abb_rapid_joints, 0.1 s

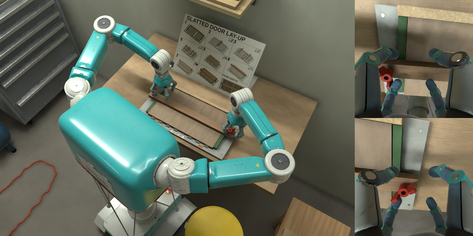R joints 80 68 -65 115 -85 92 3, 426 -259 881, -1 -2 -100, -48 -88 2, 66, tips 0 -40 123, 39 0 123, 0 40 123, -40 0 124. L joints 97 50 -79 118 -82 83 57, 381 118 881, 1 0 -100, 86 -52 1, 66, tips 0 40 123, 39 0 123, 0 -40 123, -39 0 123. Torso joints 331. Base. Camera -228 -538 2005, 40 38 -84, 66 -75 -3
T_ROB_R: MoveAbsJ [80.4,68.5,-65.4,115.2,-84.6,91.5,2.8], vmax, fine, tool0;
T_ROB_R: g_MoveTo 66.1;
T_ROB_R: Set_thumb [0.0,-39.5,123.1];
T_ROB_R: Set_index [39.0,0.0,123.0];
T_ROB_R: Set_middle [0.0,40.0,122.9];
T_ROB_R: Set_ring [-39.7,0.0,123.9];
T_ROB_L: MoveAbsJ [97.1,50.0,-78.9,118.4,-81.7,82.9,56.9], vmax, fine, tool0;
T_ROB_L: g_MoveTo 66.1;
T_ROB_L: Set_thumb [0.0,39.7,123.3];
T_ROB_L: Set_index [39.3,0.0,122.8];
T_ROB_L: Set_middle [0.0,-39.8,123.2];
T_ROB_L: Set_ring [-39.1,0.0,123.2];
Set_torso [330.9];
Set_base [0.0,0.0,0.0];

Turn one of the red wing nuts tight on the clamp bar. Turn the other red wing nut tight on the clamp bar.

T_ROB_R: MoveAbsJ [81.5,65.0,-65.8,111.9,-85.1,92.2,1.1], vmax, fine, tool0;
T_ROB_R: g_MoveTo 65.9;
T_ROB_R: Set_thumb [0.0,-39.4,123.1];
T_ROB_R: Set_index [38.9,0.0,123.1];
T_ROB_R: Set_middle [0.0,40.5,122.7];
T_ROB_R: Set_ring [-40.3,0.0,122.9];
T_ROB_L: MoveAbsJ [96.5,52.9,-78.8,122.7,-81.8,82.4,60.5], vmax, fine, tool0;
T_ROB_L: g_MoveTo 70.9;
T_ROB_L: Set_thumb [0.0,39.8,123.3];
T_ROB_L: Set_index [39.6,0.0,122.9];
T_ROB_L: Set_middle [0.0,-44.5,123.2];
T_ROB_L: Set_ring [-39.8,0.0,123.0];
Set_base [0.1,0.0,0.0];
